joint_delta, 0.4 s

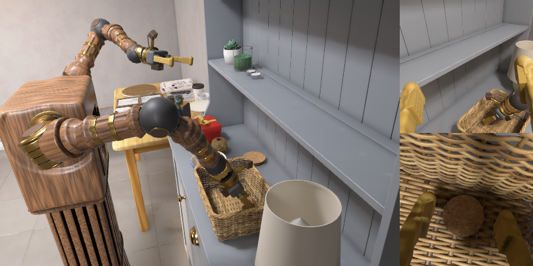R joints 111 24 26 93 56 26 98, 595 -240 48, 53 0 -85, -1 -100 0, 67. L joints 148 47 53 134 7 26 132, 458 46 481, 69 -72 -7, -70 -69 21, 100. Torso joints 491. Camera 294 -1022 736, 17 88 -45, 97 -23 -8

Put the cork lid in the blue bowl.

R464501513475471500513500 L500500500500499500500500
